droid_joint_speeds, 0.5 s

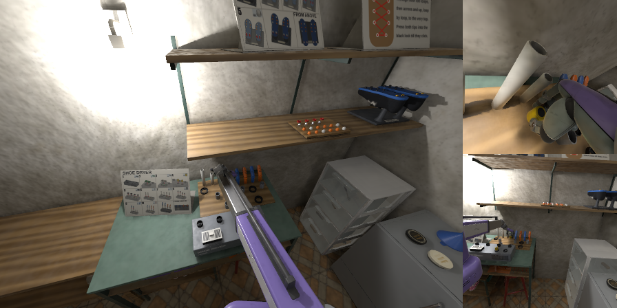R joints -21 78 280 -35 -60 69, 844 214 63, 0 0 -100, 82 -57 0, 19, tips 16 30 121, 25 63 123, 5 65 123, -8 28 68, -17 30 59. Torso joints 708. Base. Camera 44 175 922, 80 2 -60, 3 -100 0

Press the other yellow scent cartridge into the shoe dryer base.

[0.01, 0.00, -0.033, 0.04, 0.08, -0.15, 0.94, 0.000, 0.007, -0.002, -0.001, -0.002, 0.001, 0.000, -0.002, 0.000, 0.000, 0.002, -0.005, 0.000, 0.002, -0.003, 0.000, 0.000, 0.000, 0.000]
